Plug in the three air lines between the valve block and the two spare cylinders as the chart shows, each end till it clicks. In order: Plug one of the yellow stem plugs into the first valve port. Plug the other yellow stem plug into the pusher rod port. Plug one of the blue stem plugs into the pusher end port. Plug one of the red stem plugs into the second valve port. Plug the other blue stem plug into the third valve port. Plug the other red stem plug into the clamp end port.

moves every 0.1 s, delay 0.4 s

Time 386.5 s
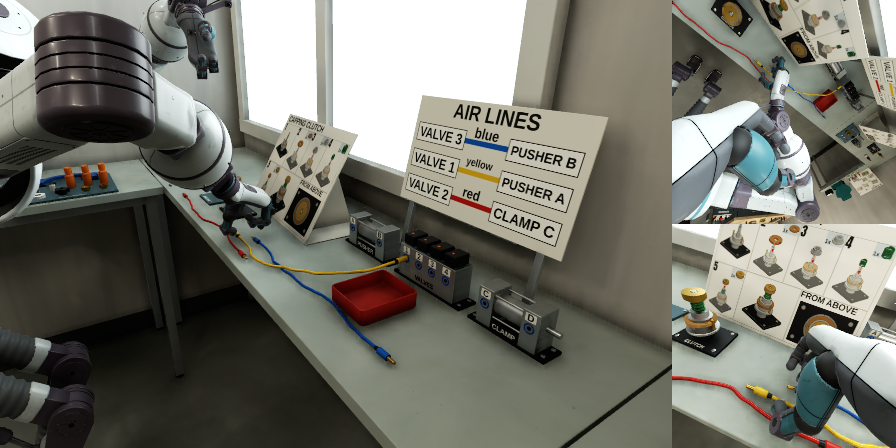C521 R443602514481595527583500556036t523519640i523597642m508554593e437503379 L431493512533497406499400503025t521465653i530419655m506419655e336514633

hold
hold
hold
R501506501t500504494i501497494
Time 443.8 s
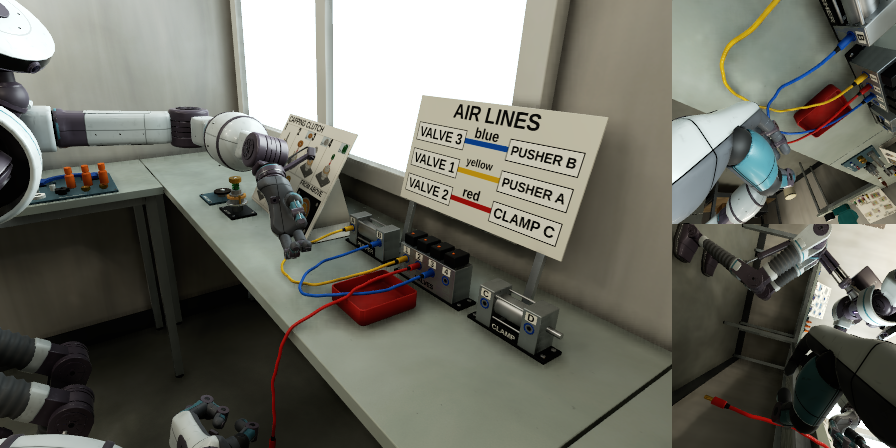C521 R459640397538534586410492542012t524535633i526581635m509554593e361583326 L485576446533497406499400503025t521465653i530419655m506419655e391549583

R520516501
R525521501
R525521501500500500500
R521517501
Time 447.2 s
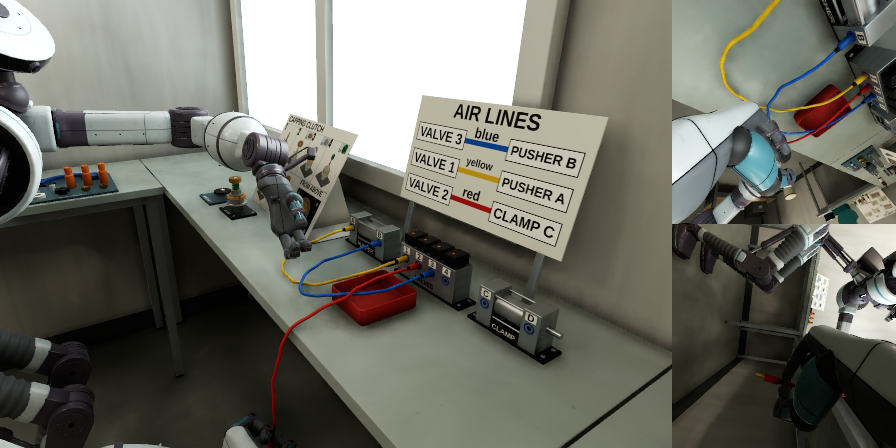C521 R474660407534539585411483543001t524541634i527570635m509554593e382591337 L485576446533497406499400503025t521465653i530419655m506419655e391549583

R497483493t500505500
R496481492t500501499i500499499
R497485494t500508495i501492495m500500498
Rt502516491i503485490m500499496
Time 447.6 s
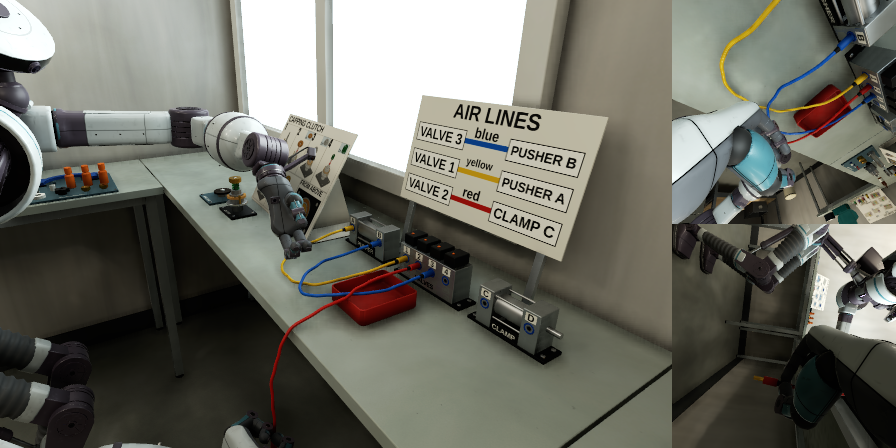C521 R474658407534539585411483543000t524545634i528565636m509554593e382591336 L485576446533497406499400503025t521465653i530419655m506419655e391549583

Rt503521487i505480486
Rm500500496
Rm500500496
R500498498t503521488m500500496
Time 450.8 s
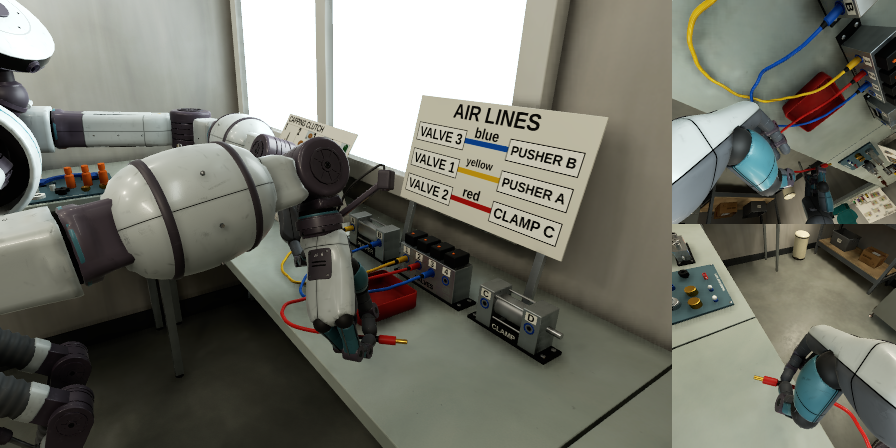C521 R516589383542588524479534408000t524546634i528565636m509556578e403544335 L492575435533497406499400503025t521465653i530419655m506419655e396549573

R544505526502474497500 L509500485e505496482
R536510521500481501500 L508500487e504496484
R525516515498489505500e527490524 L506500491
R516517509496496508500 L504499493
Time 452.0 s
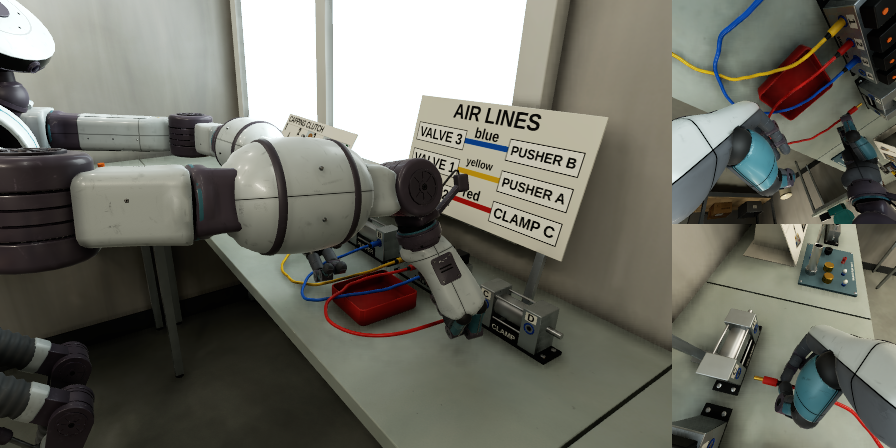C521 R550598407513587548541539418000t525546634i528565636m509556578e426531355 L501575420534497406499400503025t521465653i530419655m506419655e402549553

hold
hold
hold
R507500504
R512499507
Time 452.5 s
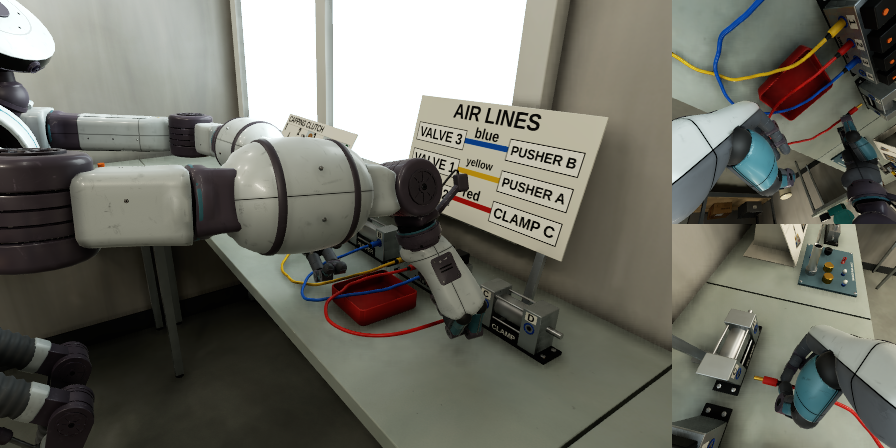C521 R550598407513587548541539418000t525546634i528565636m509556578e426531355 L501575421534497406499400503025t521465653i530419655m506419655e402549553

R513499509 L500500500
R510500506
R507499504
R504499501
R503500502
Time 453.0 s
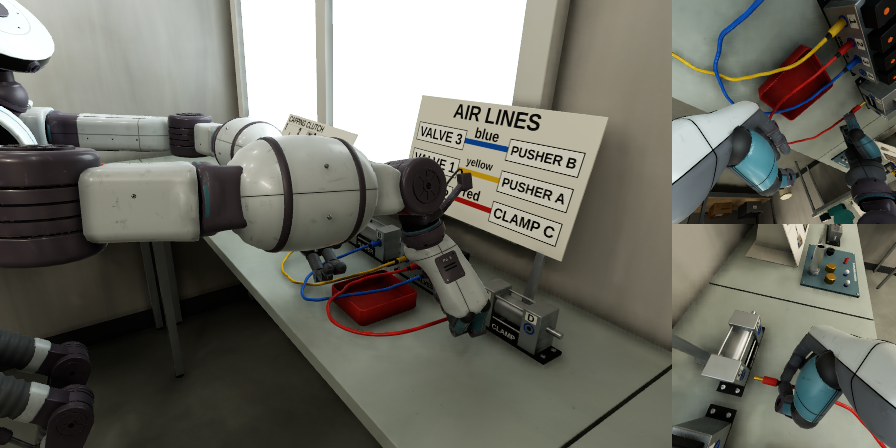C521 R551598408513587548541539418000t525546634i528565636m509556578e428530358 L501575420534497406499400503025t521465653i530419655m506419655e402549553

R504500503
R503500502
hold
hold
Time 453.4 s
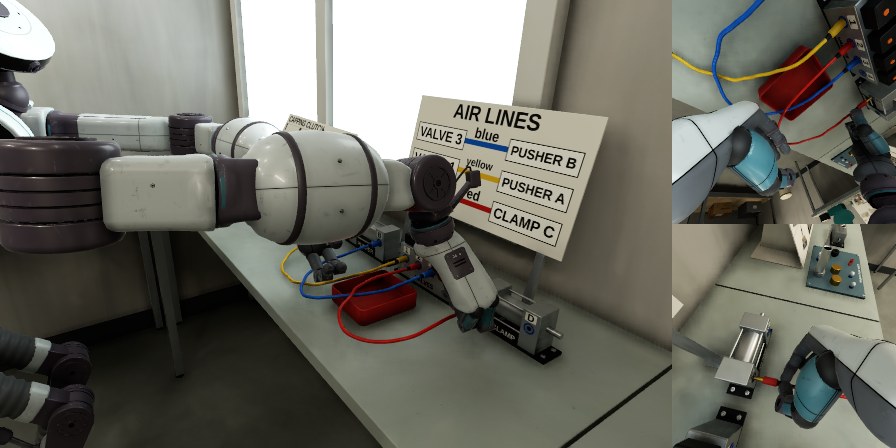C521 R555597411513587548541539418000t525546634i528565636m509556578e431529361 L501575421534497406499400503025t521465653i530419655m506419655e402549553

hold
R504500503
R507500505
R509500506
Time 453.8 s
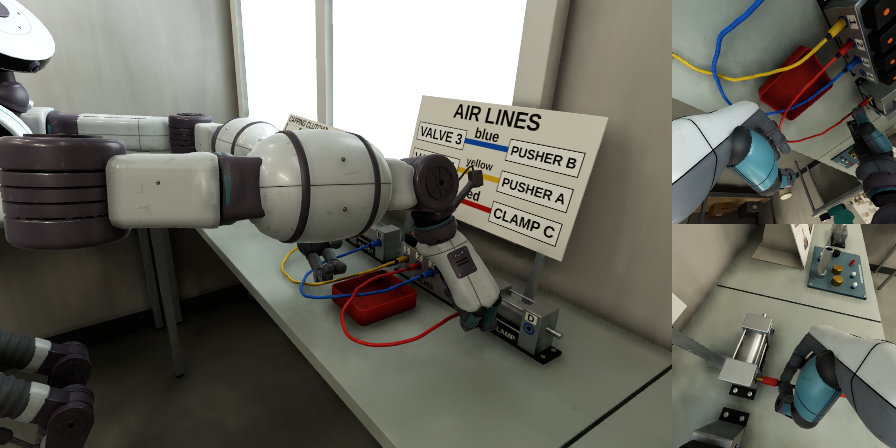C521 R556597411513587548541539418000t525546634i528565636m509556578e432528362 L501575421534497406499400503025t521465653i530419655m506419655e402549553

R510500506
R511500507
R511500508
R509500506
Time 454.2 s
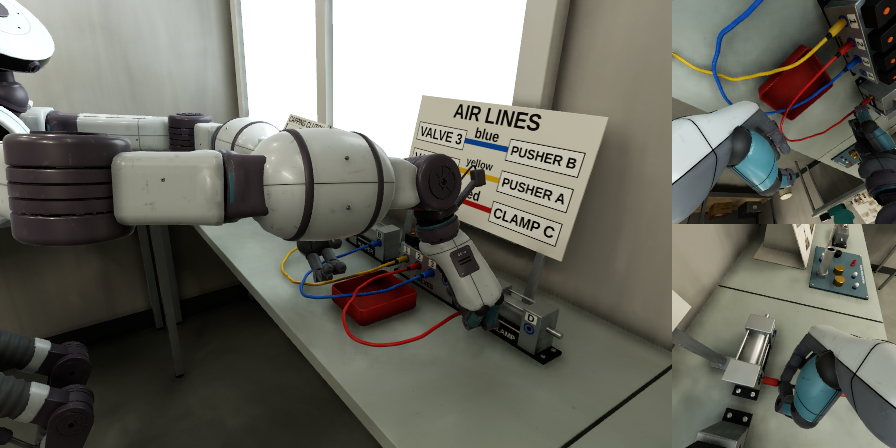C521 R558597412513587548541539418000t525546634i528565636m509556578e433528364 L501575420534497406499400503025t521465653i530419655m506419655e402549553

hold
hold
R505500504i504481487
R502500503t502512493i502490491m500499503
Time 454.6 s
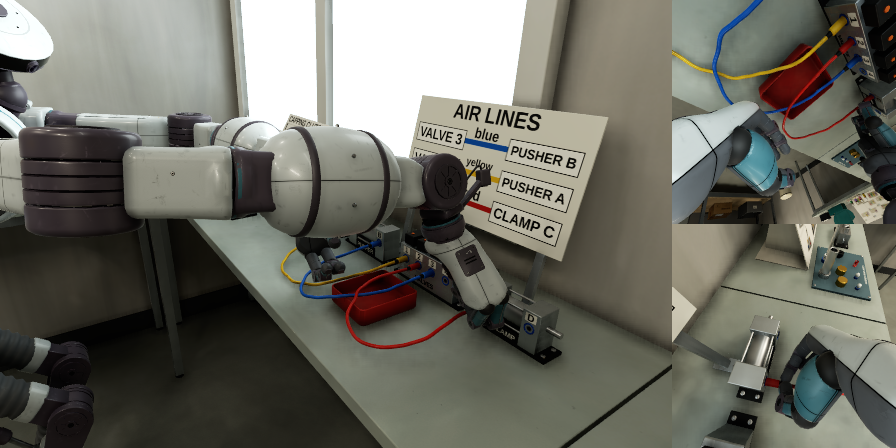C521 R560597413513587547540539417000t524546634i528565636m509556578e435527367 L501574420534497406499400503025t521465653i530419655m506419655e402549553

R501500503t501497497i500507498m500498509
R502499503500500500500t499485501i497518500m499500510
R502497504t500483500i493519500m499501509
R499499500t500486501i496516501m500500507e500503499 L500500501
R495489496t500495500i497506500e496502494 L495496500
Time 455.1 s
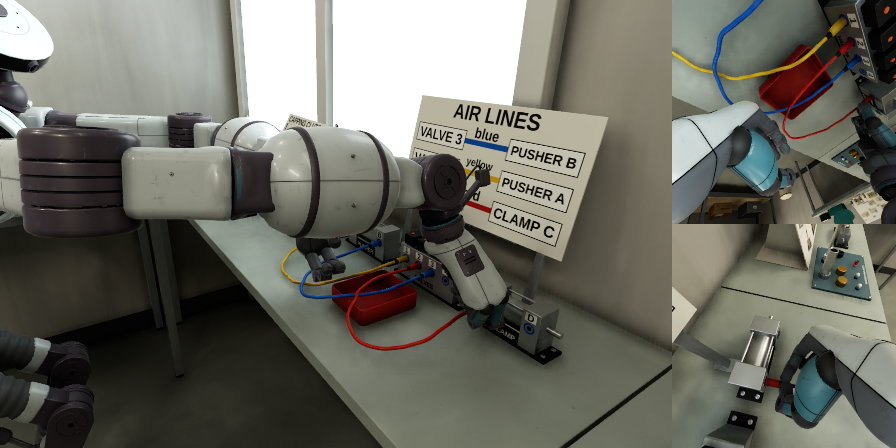C521 R560598413513587547541539417000t525547634i530565636m509556579e435527366 L501575420534497406499400503025t521465653i530419655m506419655e402549553

R492480493 L490492500
R488473492i499500500 L485488502
R485472492 L481485504
R479471485 L478483505
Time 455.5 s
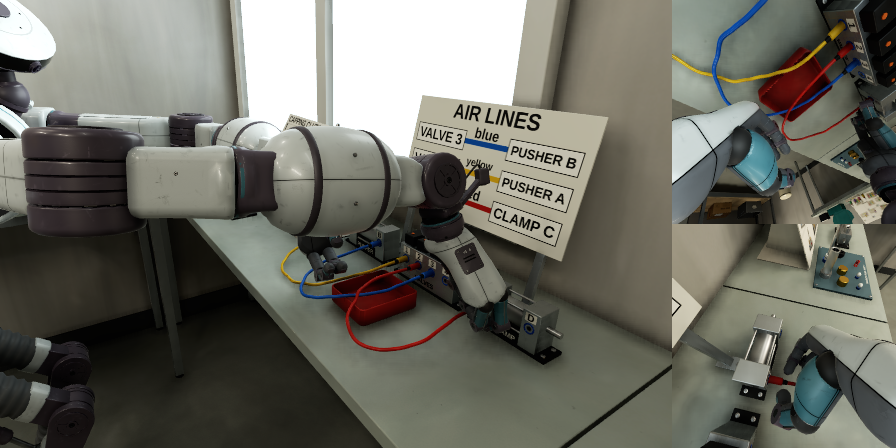C521 R560597415513587547541539417018t524531633i527584635m508555591e435528366 L502575421534497406499400503025t521465653i530419655m506419655e402549554

R473471478 L477482504
R468472473 L476481503
R467472471 L475481502
R466472472 L478482503e495480514
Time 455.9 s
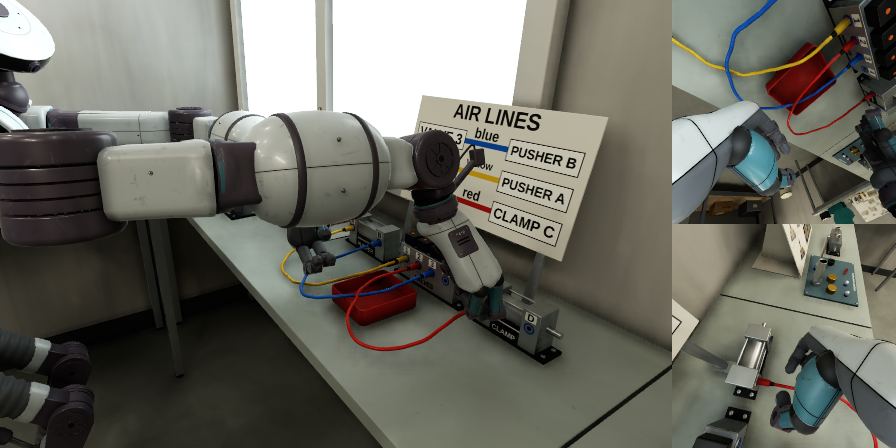C521 R555587410513587547541539417019t524531634i525586635m509554593e430527361 L495570421534497406499400503025t521465653i530419655m506419655e401545558

R468473473 L482485504
R473478478 L486489503
R481484484 L490493501
R490492491 L495497501
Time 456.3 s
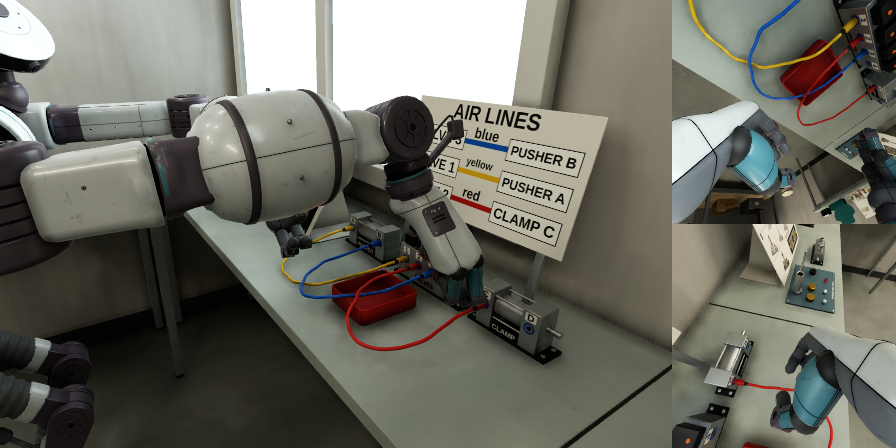C521 R543575400514587547541539417019t524530634i525586635m509554593e419530348 L485563423534497406499400503025t521465653i530419655m506419655e399537566

hold
L501500500
hold
hold
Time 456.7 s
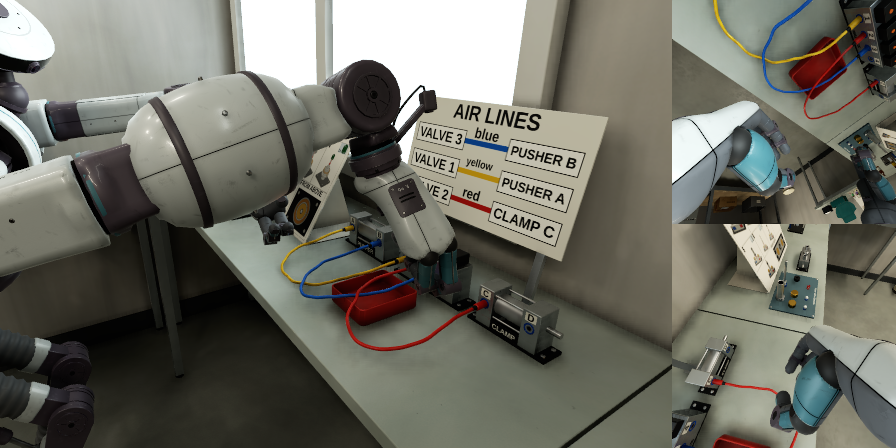C521 R532565390514587547541539417019t524530634i525586635m509554593e410536341 L479558424534497406499400503025t521465653i530419655m506419655e397531570

hold
L499499500
R500499500 L499499499
hold
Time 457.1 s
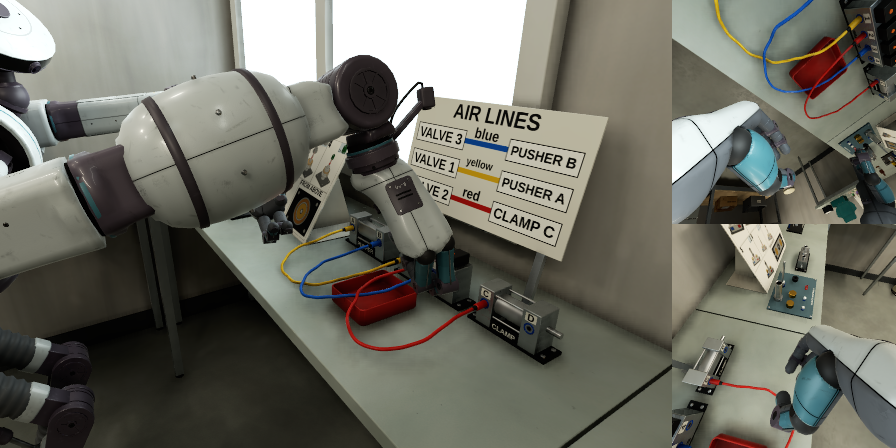C521 R531565389513587547541539417019t524530634i525586635m509554593e410536340 L479557424534497406499400503025t521465653i530419655m506419655e397531570

hold
hold
hold
hold
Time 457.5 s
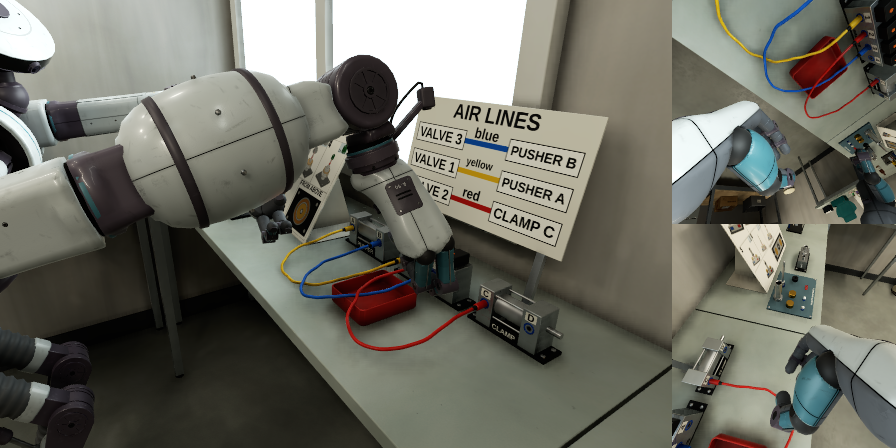C521 R531565389513587547541539417019t524530634i525586635m509554593e410536340 L478557424534497406499400503025t521465653i530419655m506419655e397531570

hold
hold
hold
hold
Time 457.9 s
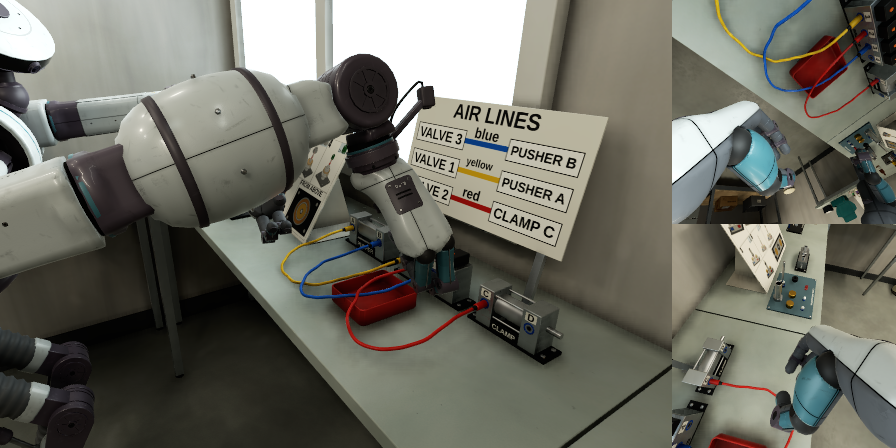C521 R531564389513587547541539417019t524530634i525586635m509554593e410536340 L478557423534497406499400503025t521465653i530419655m506419655e397531570

hold
hold
hold
hold
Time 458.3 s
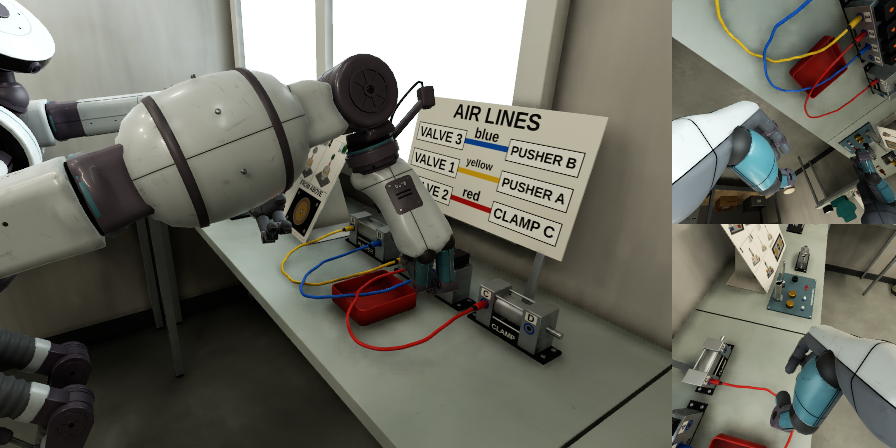C521 R531564389513587547541539417019t524530634i525586635m509554593e410536340 L478557423534497406499400503025t521465653i530419655m506419655e397531570

done
